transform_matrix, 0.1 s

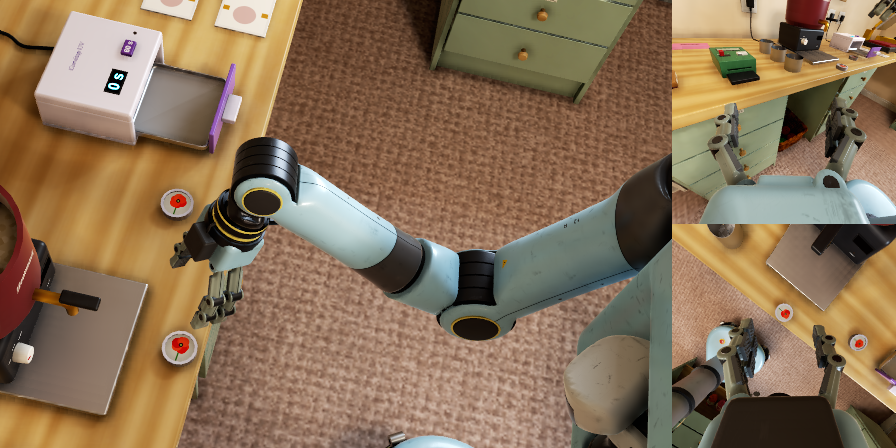R 546 -144 967, 29 25 -92, 64 -76 -1, 72. L 403 314 848, 79 -59 -14, -58 -81 9, 104. Camera 412 277 1997, -2 -48 -88, -97 -19 12
right matrix: 0.708 0.645 0.289 0.546 0.594 -0.765 0.251 -0.144 0.383 -0.006 -0.924 0.967; gripper: 0.072
left matrix: 0.171 -0.583 0.794 0.403 -0.009 -0.807 -0.591 0.314 0.985 0.094 -0.143 0.848; gripper: 0.104

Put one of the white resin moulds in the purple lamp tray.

right matrix: 0.707 0.645 0.290 0.546 0.594 -0.765 0.251 -0.144 0.383 -0.005 -0.924 0.947
left matrix: 0.171 -0.583 0.794 0.403 -0.009 -0.807 -0.591 0.314 0.985 0.093 -0.143 0.828
